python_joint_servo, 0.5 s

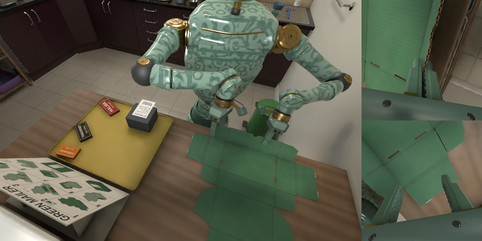R joints 99 20 -93 115 109 -109 76, 440 -34 137, 25 -2 -97, 79 -58 21, 60. L joints 48 61 -60 135 67 -83 -14, 426 201 50, 42 -24 -87, -85 24 -47, 3. Torso joints 279. Base. Camera 876 -161 702, -64 -4 -77, -8 100 2
right.servo_j([1.735, 0.342, -1.625, 2.001, 1.903, -1.902, 1.326])
right.gripper.move(0.060)
left.servo_j([0.831, 1.071, -1.053, 2.351, 1.170, -1.450, -0.251])
left.gripper.move(0.003)
torso.move(0.279)
base.move(0.000, 0.000, 0.000)

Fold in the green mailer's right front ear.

right.servo_j([1.726, 0.380, -1.635, 2.065, 1.888, -1.879, 1.391])
left.servo_j([0.941, 0.951, -1.084, 2.265, 1.368, -1.641, -0.144])
left.gripper.move(0.005)
